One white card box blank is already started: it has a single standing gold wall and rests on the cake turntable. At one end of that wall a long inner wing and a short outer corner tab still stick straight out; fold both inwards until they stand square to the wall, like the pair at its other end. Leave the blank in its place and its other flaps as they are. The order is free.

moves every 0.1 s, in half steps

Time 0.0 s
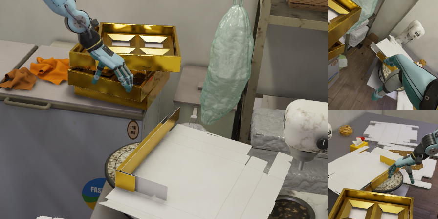C530 R473709654500600500599500485096t515488623i521606624m504606625r487607622l472604602e375594655

R497498499
Rm500498500
Ri498500500m500481499r500489501l500498501
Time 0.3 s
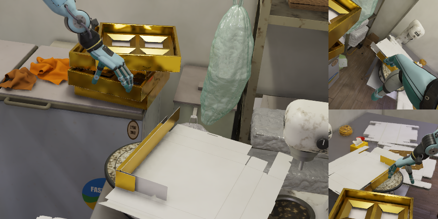C530 R473709654500600500599500485096t515488623i521606624m504605625r487606622l472604602e375594655

Ri496500500m500456485r500458494l502476507
Ri495500500m502445462r502436467l506446496
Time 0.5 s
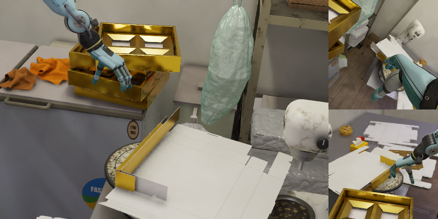C530 R473709654500600500599500485086t515488623i518605624m504573618r487578620l473590608e375594655

Rm502458456r503449447l507439468
Ri498500500m502482468r502476456l505461455
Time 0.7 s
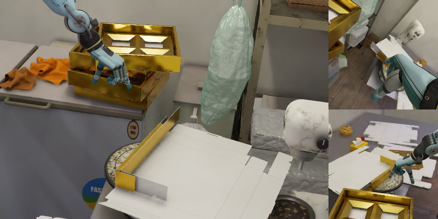C530 R473709654500600500599500485072t515488623i516604624m506545585r490540581l478542587e375594655

R500498500l501489465
Rm500499494l500501483
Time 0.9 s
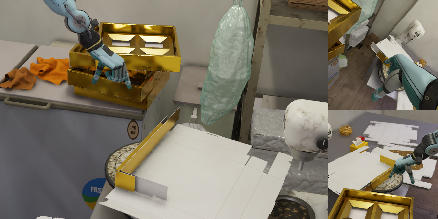C530 R473709654500600500599500485072t515488623i516605624m506544578r490539570l478539564e375594655

Rm500500496r500500498
R510500498495488493500r500501496
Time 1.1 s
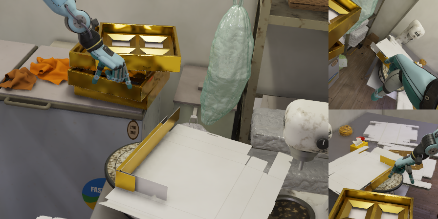C530 R474709654500600500599500485072t515488623i516605624m506544575r490539569l478539561e375594655

R530502493485470487500l501500499
R547504488480452480500r500500498
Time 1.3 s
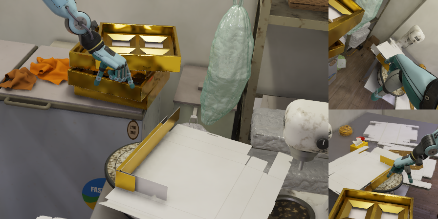C530 R477710653504600495600495495072t515488623i516605624m506544575r490540567l479539560e376594655

R556506484479442477500r500500499
R559510481481438478500
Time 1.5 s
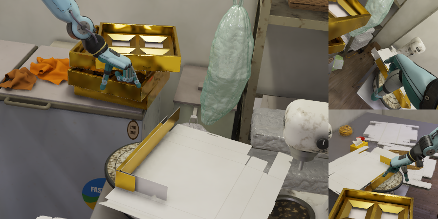C530 R482710652512599490599489513072t515488623i516605624m506544575r490540567l479539560e380595652

R561514480483436481500
R563516479486436484500e578516404
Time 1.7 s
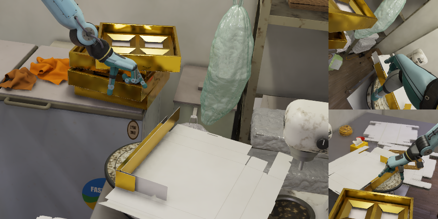C530 R488712650519597488594485532072t515488623i516605624m506544575r490540566l479539560e386595646

R563518479490434487500e582522394
R561520480493434490500e582528383
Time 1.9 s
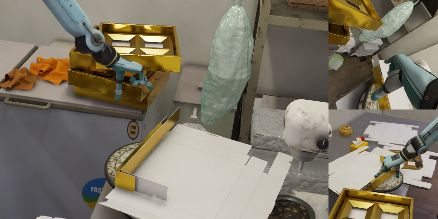C530 R494713648525596489585484550072t515488623i516605624m506544575r490540566l479539560e393597637

R561520480495432493500e582538383
R561522480496432495500e578548398
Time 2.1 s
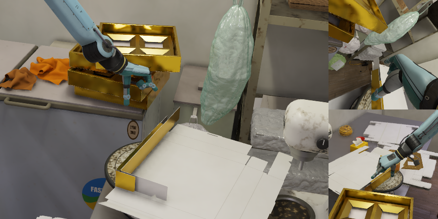C530 R500715647529595492573483566072t515488623i515605624m506544575r490540566l479539560e400600627

R557524480495432498500e574556424
R555528480494432501500e573562453
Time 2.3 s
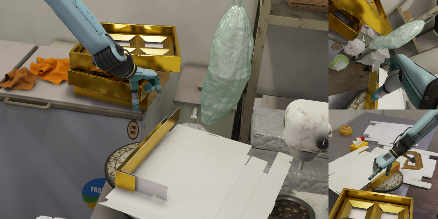C530 R505717645531595497558484580072t515488623i515605624m506544575r490540566l479539560e406604620

R550530480493432503500
R548530481489432505500
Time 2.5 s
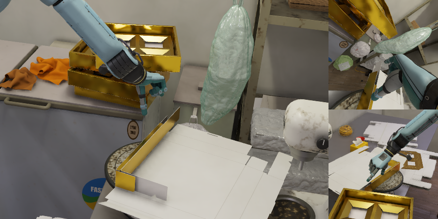C530 R509720644530595500540487591072t515488623i515605624m506544575r490540566l479539560e412610617

R545530483487434506500
R544530485485434505500
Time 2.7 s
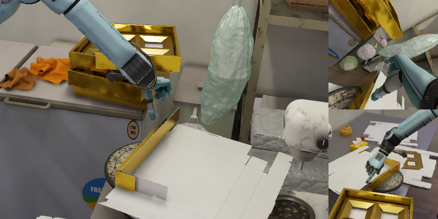C530 R513723642529596502521491597072t515488623i515605624m506544575r490540566l479539560e418617617

R543532488481436506500
R533526490484450503500
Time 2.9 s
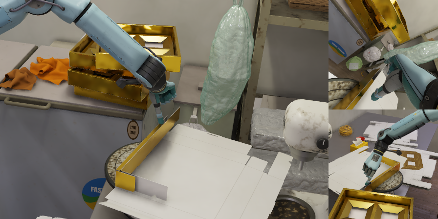C530 R517726641527596502502497600072t515488623i515605624m506544575r490540566l479539560e424625618

R519514494490472502500
hold
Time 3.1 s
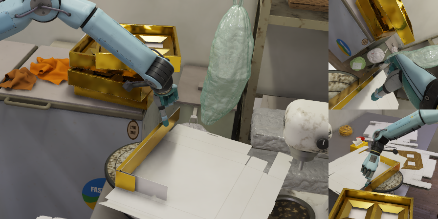C530 R519727641526597502494500600072t515488623i515605624m506544575r490540566l479539560e428630619

hold
hold
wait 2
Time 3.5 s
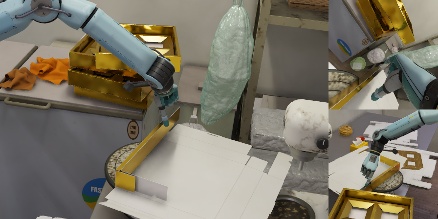C530 R519727641526597502494500600072t515488623i515605624m506544575r490540566l479539560e428630619

R496496502
R496494502
hold
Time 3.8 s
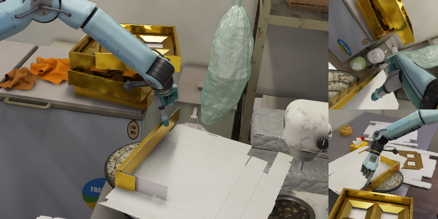C530 R519727641526597502494500600072t515488623i516605624m506544575r490540566l479539560e428630619

hold
hold
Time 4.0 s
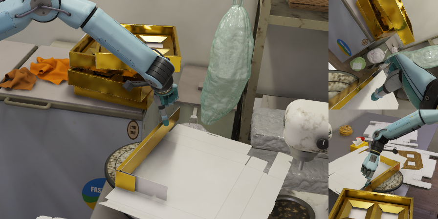C530 R519727641526597502494500600072t515488623i515605624m506544575r490540566l479539560e428630619

R492534501500498500500t500502501i500498501
R488566503498500501500t500505501i500495501
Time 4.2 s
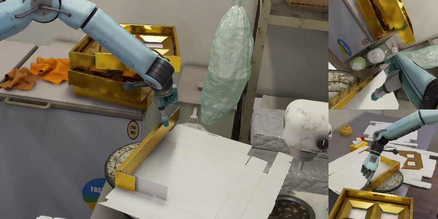C530 R518729641526597502494500600070t515488623i516604624m506544575r490540566l479539560e428630619

R493568503499514503500t500508501i500492501
R502536504500530504500t500511501i500491501
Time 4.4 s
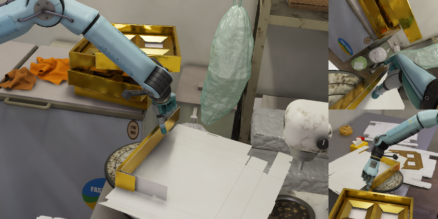C530 R518736641525597500498500600063t515493624i516598625m506544575r490540566l479539560e430633619

R510506502501542506500t500512500i500490500
R513496501501546508500t500509500i500490500e492488512
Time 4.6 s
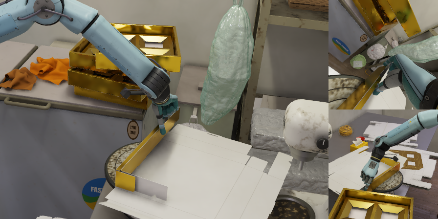C530 R519737641522597498511500599051t515502627i516592625m506544575r490540566l479539560e429633620

R512496497501548508500i499489500e493488514
R512496493501548508500t500501498i500489500e490486513
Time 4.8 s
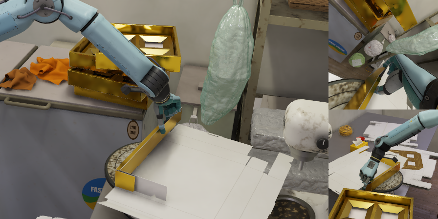C530 R520736641519598495526500597045t515504624i515586625m506544575r490540566l479539560e429632621

R509496490501546508500t500505500i500489500
R507496490503546507500t500508500i500489500
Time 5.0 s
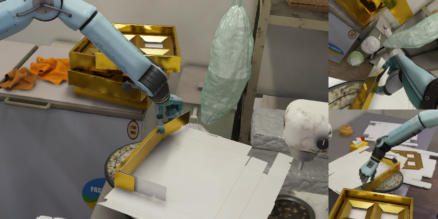C530 R521736640516599493539500592040t515506624i515579625m506544575r490540566l479539560e428631623

R504496489503546507500t500511500i499489500
R504498489503548507500t500511500i499488500
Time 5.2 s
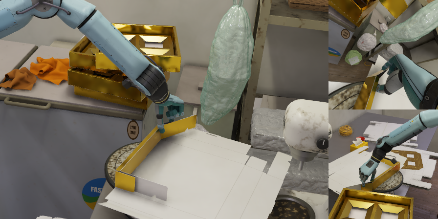C530 R521736639512599493551500586030t515513624i515573625m506544574r490540566l479539560e427630624

R504498489504548505500t500510500i500489500
R504498489504546505500t500510500i500495500
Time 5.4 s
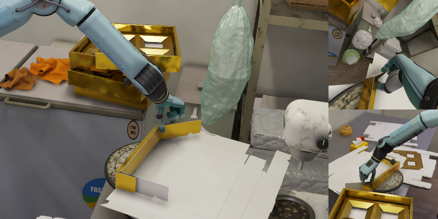C530 R522737638509599492563500577021t515519624i515566626m506544574r490540566l479539560e426629626

R501496488504546505500t500510500i500496500
R501496488505546507500i500498500
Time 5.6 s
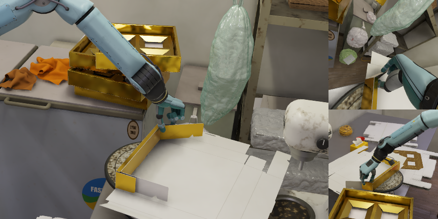C530 R522736637507600493573500568014t515525624i515566626m506544574r490540566l479539560e425628628

R502496490507548506500t501500500i501494499m500500499r500500499l500500499
R502498490506546504500t501505498i502488497m500500497r500500497l500500497
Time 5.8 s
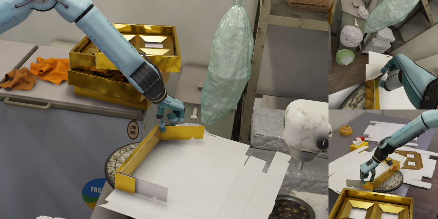C530 R522736636504600494582500557012t515526624i516562625m506544574r490540566l479539559e425627630

R502498490506546504500
R500496489506546504500i501492498m500500497r500500497l501500497
